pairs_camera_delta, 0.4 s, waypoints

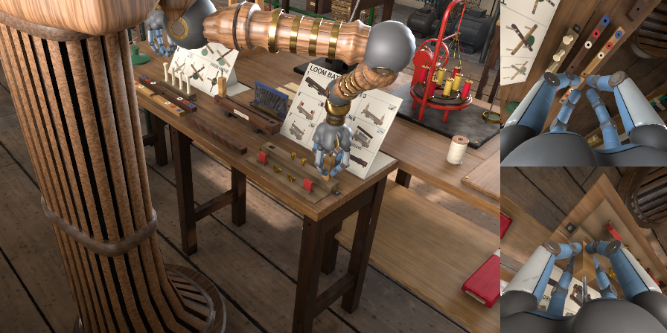R 262 8 1540, -2 82 58, -67 -44 60, 21, tips 0 -18 179, 17 0 178, 0 22 179, -19 0 178. L -361 -494 1978, -1 82 57, 55 48 -68, 23, tips 0 22 179, 21 0 178, 0 -21 178, -21 0 178. Base. Camera 1821, 1 -82 -57

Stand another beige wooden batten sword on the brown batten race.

R: position x=-3 y=-70 z=-39 grip=-15 thumb thumb_x=+0 thumb_y=+30 thumb_z=-20 index index_x=-39 index_y=+0 index_z=-30 middle middle_x=-1 middle_y=-43 middle_z=-32 ring ring_x=+39 ring_y=+0 ring_z=-30 | L: position x=+0 y=+0 z=+0 rotation rx=+0.0 ry=+0.0 rz=+0.0 grip=+1 thumb thumb_x=+0 thumb_y=+0 thumb_z=+0 index index_x=+0 index_y=+0 index_z=+0 middle middle_x=+0 middle_y=+0 middle_z=+0 ring ring_x=+0 ring_y=+0 ring_z=+0 | base forward=+0 left=+0 turn_left=+0.0
